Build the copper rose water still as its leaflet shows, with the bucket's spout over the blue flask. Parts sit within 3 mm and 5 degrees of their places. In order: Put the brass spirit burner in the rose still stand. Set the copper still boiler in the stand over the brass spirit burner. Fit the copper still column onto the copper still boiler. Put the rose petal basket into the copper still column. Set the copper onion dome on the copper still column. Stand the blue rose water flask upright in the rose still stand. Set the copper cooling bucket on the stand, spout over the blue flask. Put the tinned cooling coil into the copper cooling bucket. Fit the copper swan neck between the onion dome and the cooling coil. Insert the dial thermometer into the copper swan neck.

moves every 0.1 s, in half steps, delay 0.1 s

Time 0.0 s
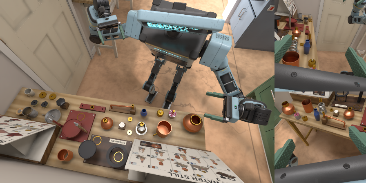C561 R465644413532551421408497461110e421684477 L578656323406511531532505595110e652709353

hold
R500496500 L500496500
R500486502e502484508 L500486500e509482502
R500474502e503472514 L500472502e515464505
R500462502e503460514 L502460502e515452505
R500452500498500500500e501450514 L500454500498500500500e513448501
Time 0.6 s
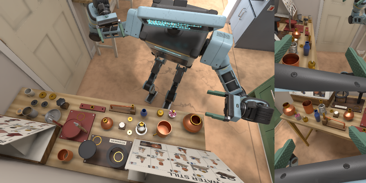C561 R466641413532551421408497461110e421681479 L578653324406511531532505595110e654705353

R500446500e499442516 L500448500e512444497
R500452500e501448514 L500452500e510450500
R500458500e502456510 L500456500e507454503
R500460500e501458506 L500460500e505456503
R500462500e503460503 L500462500e505458503
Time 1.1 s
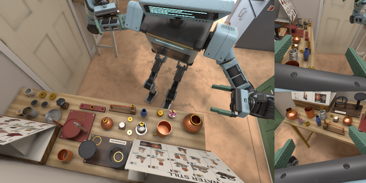C561 R466626413532551420408497461110e421667483 L578639324406511531532506595110e656690353

R500460500e503460505 L500460500e505458503
R500458500e503458505 L500458500e505456503
R500458500e503458505 L500458500e505454503
R500458500e504456507 L500458500e505454503
R500460500e504458507 L500460500e503456505
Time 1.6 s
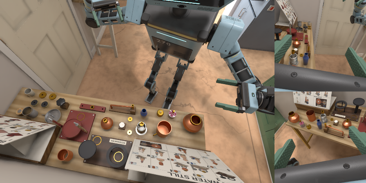C561 R466615413532551420408497461110e422655484 L578627324406511531532506595110e658678353

R500460500e503458505 L500460500e503454505
R500462500e505460505 L500462500e504454507
R500464500e507464505 L500466498e504454509
R500472498e511474502 L500474498e505458513
R497486497e509484502 L500486498502500500500e507470513
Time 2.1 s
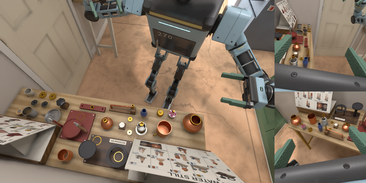C561 R466605413532551420408497461110e423644486 L579618324406511531532506595110e659666355

R497498497502500500500 L498500498e506486507
Le502498502
hold
hold
hold
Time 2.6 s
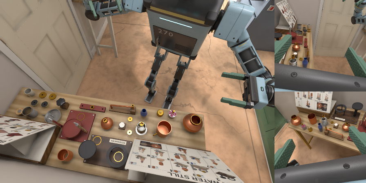C561 R465604413533551421408497461110e424643486 L578617323406511531532505595110e659662357

B500499502
B501496509
L500498500 B503491522
B505486537
B506481550
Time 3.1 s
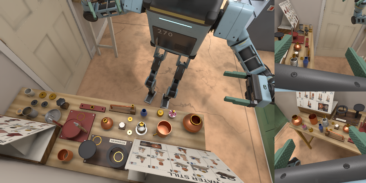C561 R465604409536551422410497457110e421642483 L582617325404511527527505596110e660662360

B508476559
B509473567
B510472572
B511471574
B510471572
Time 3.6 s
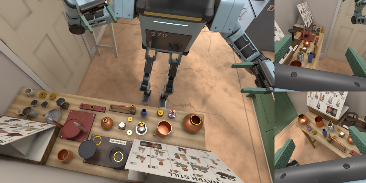C561 R463604390552551432421497438110e404642451 L595616333401511506506505600110e665662385

B509473568
B509476561
B507480552
B505484541
B504489528
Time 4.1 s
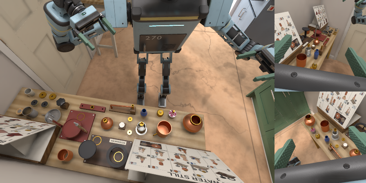C561 R466604369567551446439497421110e394642413 L608616345402511482482505598110e663662413

B502495514
hold
hold
hold
hold
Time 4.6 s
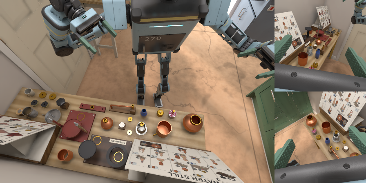C561 R468604364570551450443497418110e393642405 L611617348403511477477505597110e662662419

hold
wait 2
E496500
E477499
E447496
E413494
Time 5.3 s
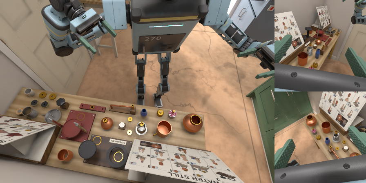C561 R468604364570551450443497418110e393642405 L610616348403511477477505597110e662662419

E387492
E376492
E384492
E408494
E443496
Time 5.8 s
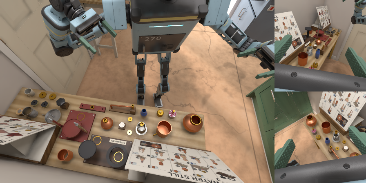C561 R468604364570551450443497418110e393642405 L610616348403511477477505597110e662662419

hold
hold
hold
hold
hold
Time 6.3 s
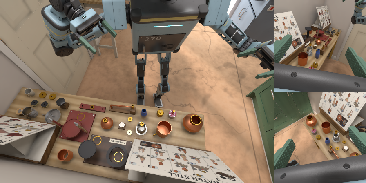C561 R468604364570551450443497418110e393642405 L610616348403511477477505597110e662662419

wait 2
R501500497
R501502493501498502500
R502506486502496505500
R505510478503494507500
R506514471506492508500
R504518465507492510500
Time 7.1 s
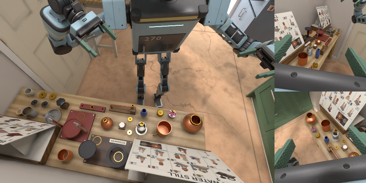C561 R468605361569554453445497416110e392640406 L610616348403511477477505597110e662662419

R501526460508492512500
R497534455508494512500
R493540451508496512500e490464511
R486546449509496511500e488464517
R478550453509498511500e491462515
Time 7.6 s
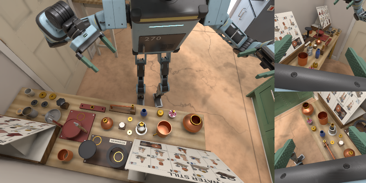C561 R468613350566565462451498413110e390630408 L610616348403511477477505597110e662662419

R471550456508502512500e493466514
R469550461506504513500e491468519
R467548467505502511500e494470516
R469540475506502508500e494476516
R474530481505504506500e495480513
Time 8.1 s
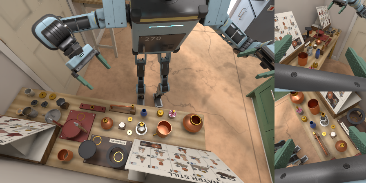C561 R460628338558575468451500413110e387621412 L611616348403511477477505597110e662662419

R482520489e498488510
R491512495
hold
hold
hold
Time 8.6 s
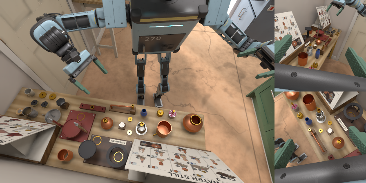C561 R457632336556576468450500413110e387618414 L610616348403511477477505597110e662662419

R518510501501502502460
R538526500502504504460
R555546499502508505460
R566560500505510506460
R573570502505512506469
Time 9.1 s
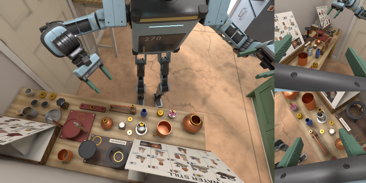C561 R465639336552579467447500415066e389626408 L610616348403511477477505597110e662662419

R574574499505514506500
R572576500506516508500
R573576502506516508500
R572576502506516508500
R571576501507516510500
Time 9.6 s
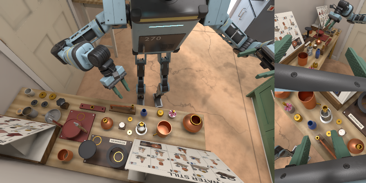C561 R484657337543583465437500422042e399643392 L610616348403511477477505597110e662662419

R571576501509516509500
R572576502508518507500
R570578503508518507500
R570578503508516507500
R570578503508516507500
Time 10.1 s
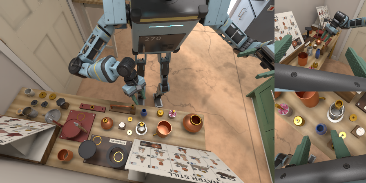C561 R505679337530589466424500435042e418659378 L610616348403511477477505597110e662662419

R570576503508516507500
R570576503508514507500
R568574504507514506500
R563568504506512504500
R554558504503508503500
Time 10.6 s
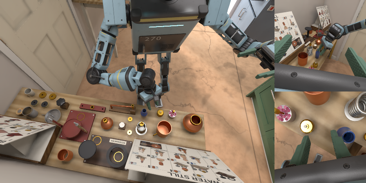C561 R524700338520593469416500446042e440671374 L611616348403511477477505597110e662662419

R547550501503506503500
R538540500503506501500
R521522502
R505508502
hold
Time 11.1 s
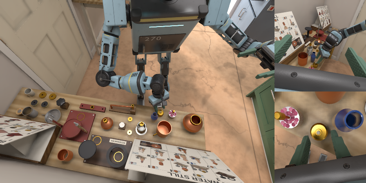C561 R533710338517594470413500450042e451676374 L611616348403511477477505597110e662662419

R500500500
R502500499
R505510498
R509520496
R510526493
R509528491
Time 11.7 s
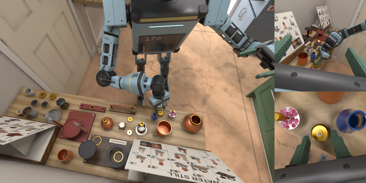C561 R534712338517594470414500450042e452677374 L610616348403511477477505597110e662662419

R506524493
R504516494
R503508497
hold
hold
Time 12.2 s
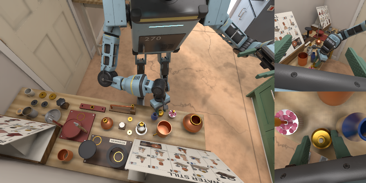C561 R536718336517594470414500450042e454678375 L610616348403511477477505597110e662662419

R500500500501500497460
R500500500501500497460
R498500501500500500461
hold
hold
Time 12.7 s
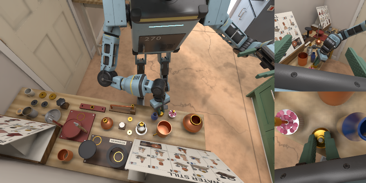C561 R536717336518594471414501450015e453678375 L610616348403511477477505597110e662662419

hold
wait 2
R499484498
R499462498
R494438492
R484426483500502500500
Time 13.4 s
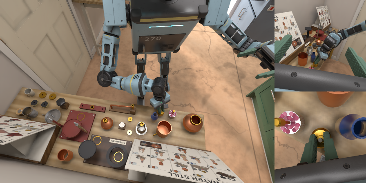C561 R536714336518594471414500450015e453677374 L610616348403511477477505597110e662662419

R465420467500506500500e473448460
R448422453500508500500e459440459
R437426445500508500500
R434434442502510499500
R430442438500510500500
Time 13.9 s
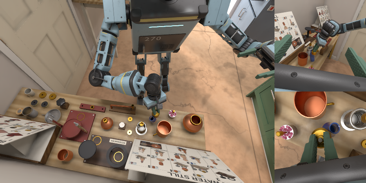C561 R523692325516594470411500455015e446665366 L610616348403511477477505597110e662662419

R425452433500510500500
R420468431500512500500
R417482430500512500500
R415498429498512501500
R416508426498512501500
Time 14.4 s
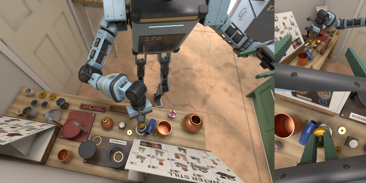C561 R505683309513594469407501463015e436657364 L610616348403511477477505597110e662662419

R419516425498510501500
R423520423500510500500
R427526421500512500500
R432532419498512501500
R439542420498510501500
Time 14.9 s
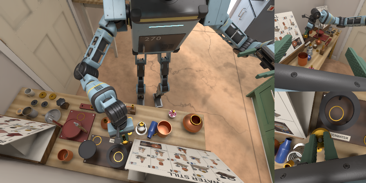C561 R481688286509594468403500475015e431653365 L610616348403511477477505597110e662662419

R449554427498508501500
R465574448498508501500
R482588471498506501500
R495578489498504501500
R501554497
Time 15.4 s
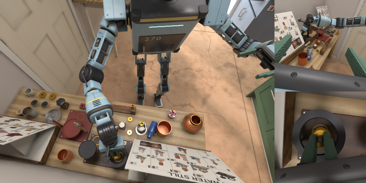C561 R471704271507594467402500481015e438653361 L610616348403511477477505597110e662662419

R503526501500502500500
hold
R503500501
hold
hold
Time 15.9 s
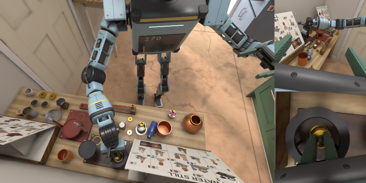C561 R471711271506594466402500483015e440656362 L610616348403511477477505597110e662662419

R500500500
R502502499
R505504498
R508504498498500501500
R506506499
R504510498
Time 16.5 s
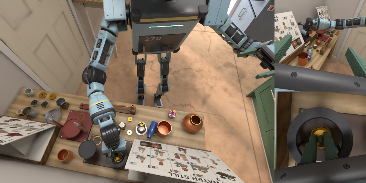C561 R472712271506594466402500483015e441656362 L611616348403511477477505597110e662662419

R502512499
R500512500
R498508501
hold
hold
R500504500501500502510
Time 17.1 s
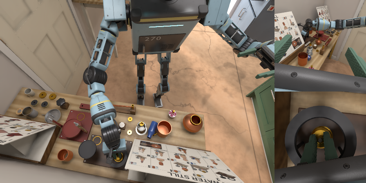C561 R473715271506594465402500483015e442657362 L611616348403511477477505597110e662662419

hold
hold
hold
hold
hold
R501486506
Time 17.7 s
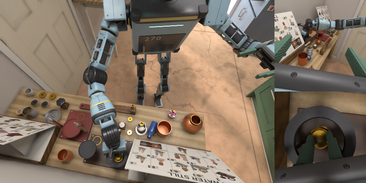C561 R472715271505594465401499483024e442657362 L610616348403511477477505597110e662662419

R500466515
R497444523499498498500
R500436533499496498540
R510436555497492499540
R525444574496488500540
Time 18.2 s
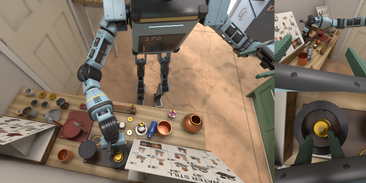C561 R473703277507593465402500481037e435655364 L610616348403511477477505597110e662662419

R548456577496486500540
R572466566496484500500
R592478552495482498500
R602488541497482497500
R607494537497480497500
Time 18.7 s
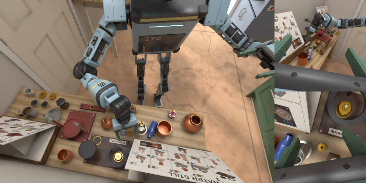C561 R490693295513591461406499467084e427657369 L610616348403511477477505597110e662662419

R605496533494480496500
R605500533494480496500
R606502530494478496500
R608502530494478496500
R606504530494478496500
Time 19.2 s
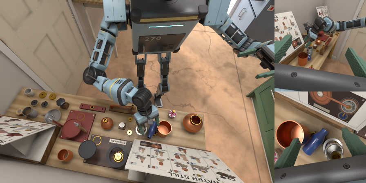C561 R519692304523589460414500449084e440661365 L610616348403511477477505597110e662662419

R605506533493480494500
R605506533493480494500
R605506533496480495500
R607504532496480495500
R605506533496482495500
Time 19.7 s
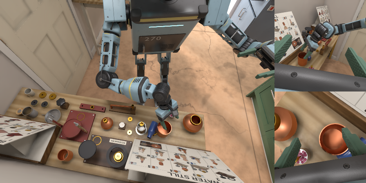C561 R547693313534585461425500434084e457664362 L610616348403511477477505597110e662662419

R605508533496484495500
R600506531496486495500
R593506530497488497500
R573504524498490496500
R550502517
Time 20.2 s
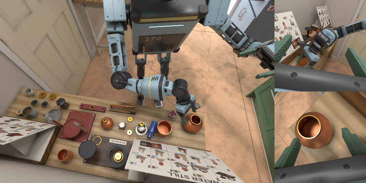C561 R572695320542583463434500425084e476665362 L610616348403511477477505597110e662662419

R523502507499498498500
hold
hold
hold
R507514497
R515528493
